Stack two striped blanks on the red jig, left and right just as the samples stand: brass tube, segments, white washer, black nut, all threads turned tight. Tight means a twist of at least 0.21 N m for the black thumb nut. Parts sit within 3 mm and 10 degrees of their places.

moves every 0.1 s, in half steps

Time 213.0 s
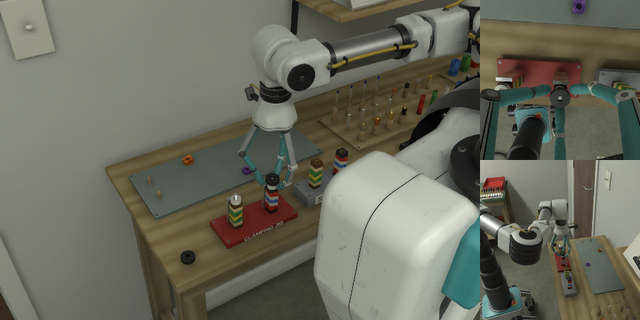C538 R511667439501600500600499507029t500479699i518511699m482510699e601584443

Rt500505500i496498500m504498500
Rt500500501i496498500m504498500
Rt500501500i499499500m502499500
Rt500506498i494496498m507496498
Rt500511496i489493495m511493495
R501498497500506500500i488493495m512493495
R501498497500546500500e504498499
R501498497502590499500
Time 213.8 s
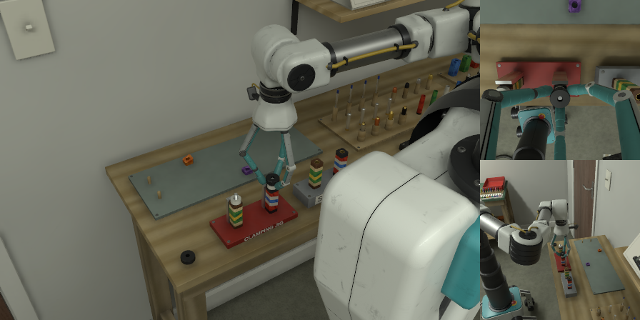C538 R511667439501600500600499496024t500481699i517509699m484509699e601584443

R501498497502626499500
R501498496502642499500i488495496
R501498497503648501500e509504497
R501498497503652501500
R501498497501652502500
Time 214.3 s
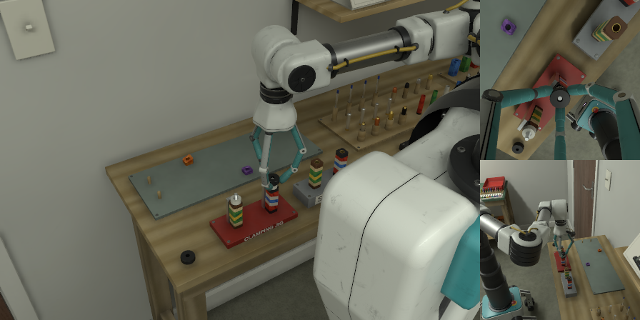C538 R511667439500600501552500415024t500482699i516509699m484510699e601585443

R501498496500652500500
R501498496500652500500
R501498496500652500500
R501498496502652499500m511492496e506506498
R501498496502650499500
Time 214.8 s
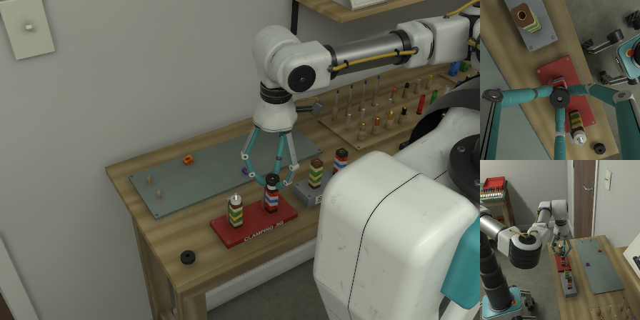C538 R511667439500600500453500412024t500482699i516509699m483509699e602588443

R499498496502650499500
R499498496501650502500
R499498498501652502500
R501498497501652502500
R499498498502652499500e501510497
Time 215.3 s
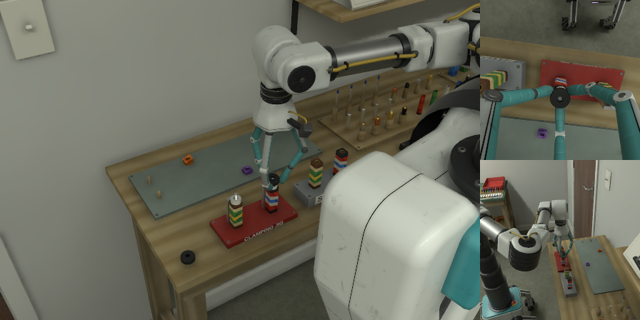C538 R511667439500600501400500496024t500482699i516509699m484509699e602590442

R499498496502652499500
R499496496502652499500
R499498496501652502500
R501498497501652502500e507508495
R501498497501652502500
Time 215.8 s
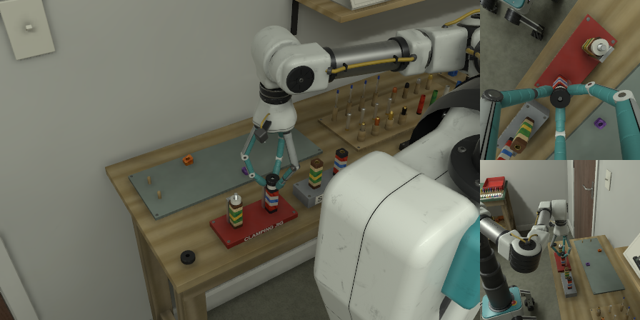C538 R511667439501600500446500584024t500482699i517509699m484510699e601593442

R501498497502652499500
R499498496502652499500i487496496m509490496
R499498496502652499500
R499498498503646501500i485498496m507488496e505508496
R499498498501620502500
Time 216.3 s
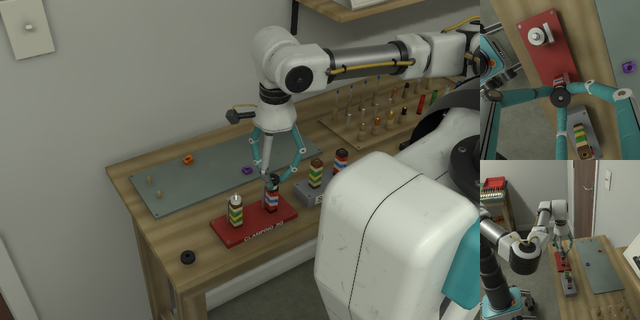C538 R511667439501600500544499590024t500482699i519506699m486512699e601596441

R499498498500478500500i484501496m506486496
hold
Ri485504497m506484496
hold
hold
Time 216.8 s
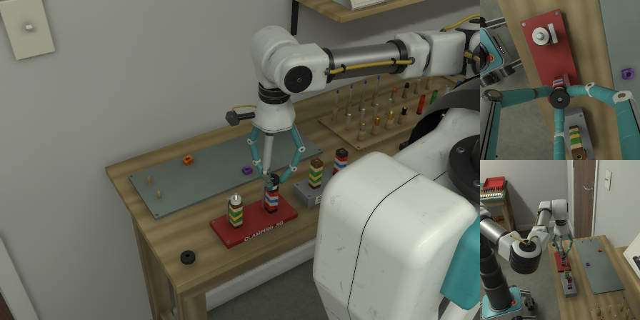C538 R510667439501600500527499596024t500482699i515509699m482509699e601595441

R501498497500504500500
Ri488498497
hold
hold
R501498497500500500500
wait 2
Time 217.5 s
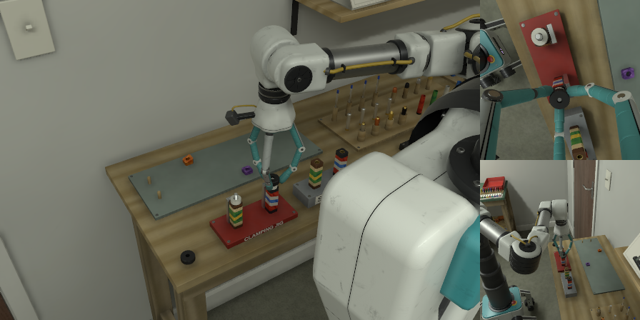C538 R510667439501600500528500596024t500482699i515509699m482509699e601595441

hold
R503498497499472498500t500508498i490499497m509489496
R504498494499448498500t500504499i496499499m504495499
R504498494499430498500t500499500i501500500m500501500
R504498494500426500500i501500500m499501500
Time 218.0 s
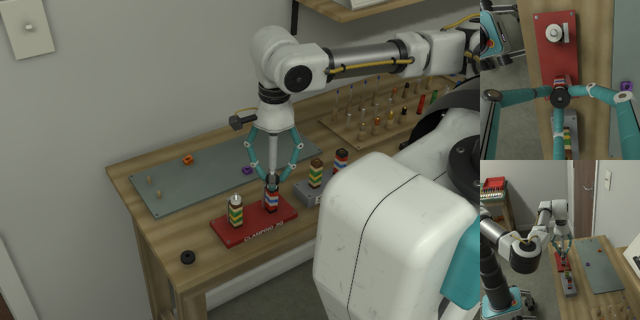C538 R511667439501600500503500600027t500480699i516511699m482509699e601595441

R503498497500426500500t500498500i501500500m498502500
R501498496500430500500t500498500i501499500
R499498496500448500500t500497500i502499500m497502500
Rm499501500
Ri501499499
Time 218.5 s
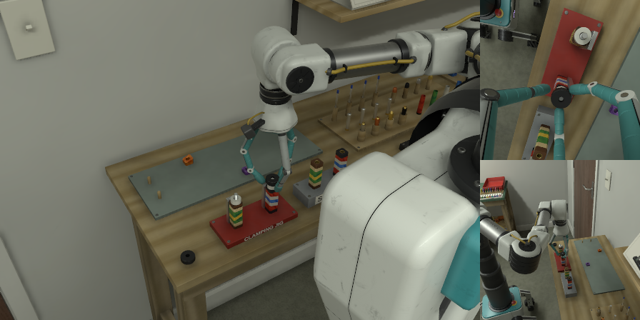C538 R511667439501600500466500594033t500477699i519512699m479511699e602594441

Ri501500500
Rt500499500i502501500m500501500
hold
R499496498t500504500i497498500m504498500
Rm504498500
R499496498500506500500t500504500m504498500
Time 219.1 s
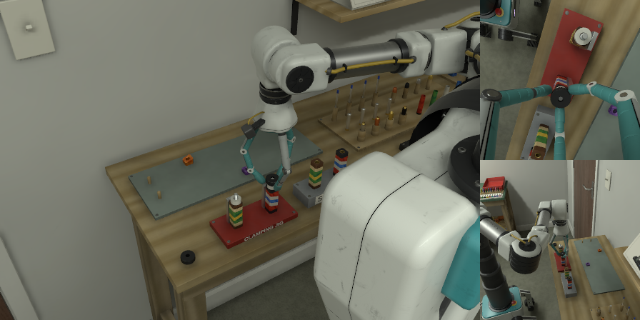C538 R511667439501600500465500594028t500480699i518511699m482510699e601594441

R499496498500520500500t500504500i501500500m504498500
R499496498502532499500t500504500m504498500
R499496496502540499500t500504499i493496498m506496498
R499498496502542499500t500513495i481489494m517489493e504494501
R499498496500544500500t500523491i471484488m527482487
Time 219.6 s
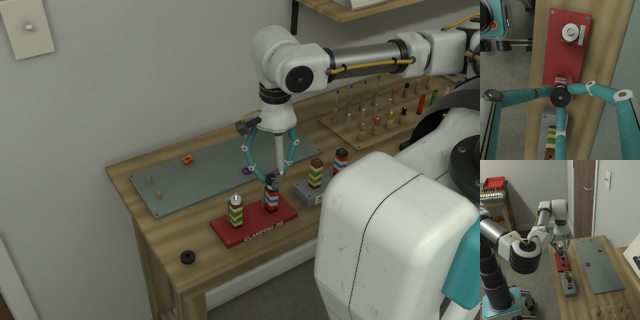C538 R511667439501600501487499599024t500482699i518508699m486511699e601594441

R499496496500544500500t500521492i472486489m525482488
R497496499500546500500t500523491i469486487m526479486
R497496499501546502500i467488487m524477487
R497496497501546502500i466490487m523476487
R499496498502540499500i467492487m522473486
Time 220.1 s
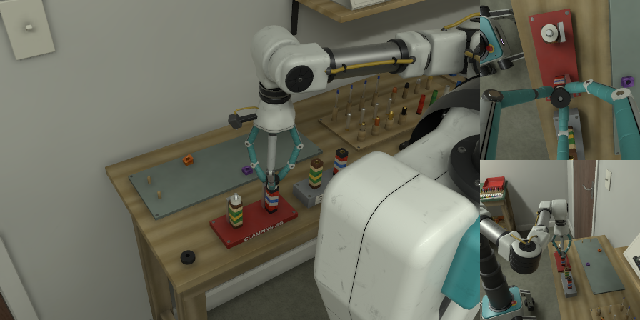C538 R511667439501600500518500598023t500483698i518504699m488514699e601594441

R499496498502530499500
R499496498500522500500i466495487m521469486
R499496498500518500500t500522492i465497488m520468486
R500496500500518500500i464498487m522471486
R499496498500516500500
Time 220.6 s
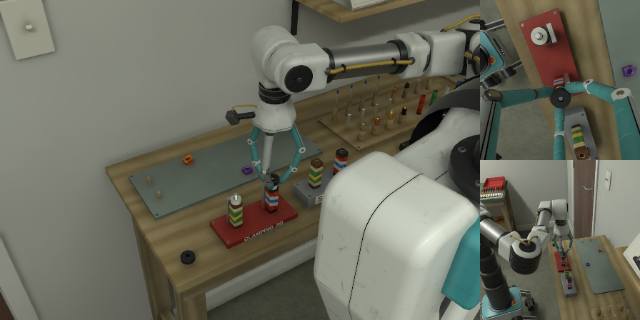C538 R511667439501600500532500595022t500483698i518504699m484509699e601595441

R499496498500516500500i464499487m525475486
R501496497500516500500
R502496499502516499500
R502496499502518499500i463500487m525474486
R502496499502516499500
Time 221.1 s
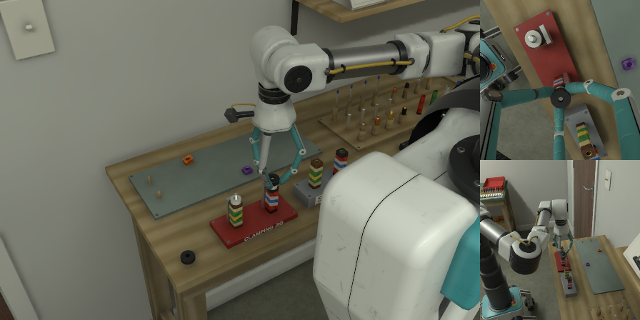C538 R511667439501600500541499591023t500483698i518505699m484508699e601595441

R502496499500516500500
R501496497500516500500i464498487m526474485
R501496497500518500500i468490487
R499496498501518502500i475484488m526477485
R496496499501516502500i507482500m525477485
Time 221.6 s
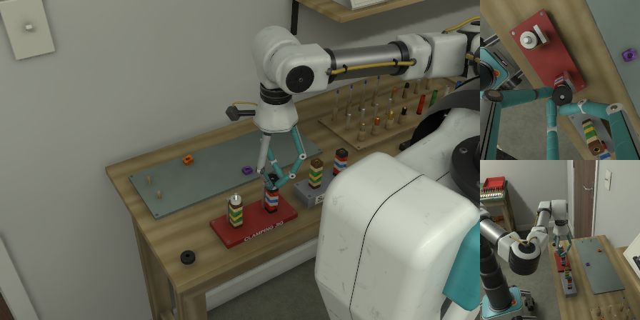C538 R511667438501600500551500586020t500484698i486512689m492487692e601596441

R495496504503516501500t500522492i505482499m518501495
R497496503502516499500t500517494i507483501m514509498
R497496503502520499500t500515495i510485502m511511500
R495496504500528500500t500512496i512487503m508512500
R496498506501536502500t500510497i514488503m506513501
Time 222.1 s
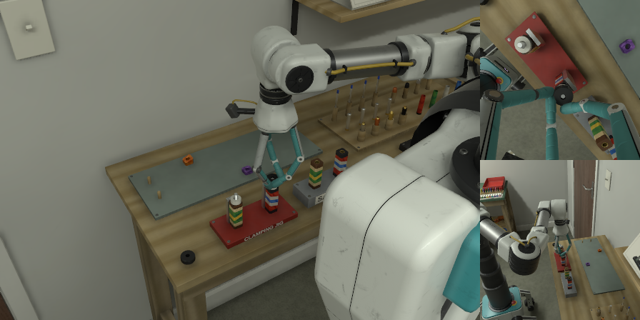C538 R511667438502600500562499578018t500485698i489514691m493488693e601596441

R496498506501542502500t500508498i515488504m504513502
R496498506503536501500i515488504m504513502
R496498506503524501500t500510497i512487503m507511500
Rt500510497m507511500
Rt500513497i507485503m510509500
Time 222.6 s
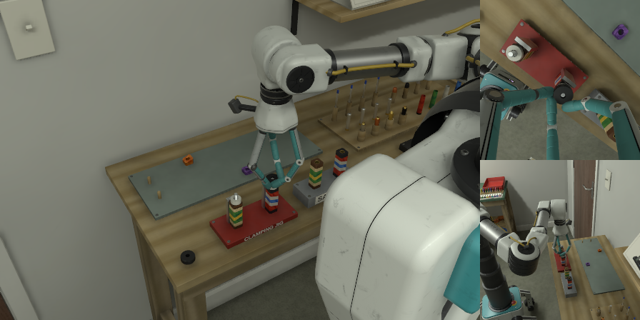C538 R511666437501600500576499565017t500484698i492514691m492490693e601597440

Rt500514496i506485502m511508500
hold
R498500501500500500500t500510497i510487503m506511501
hold
R498500501
R498500501
Rt500509497i507490502m504508500
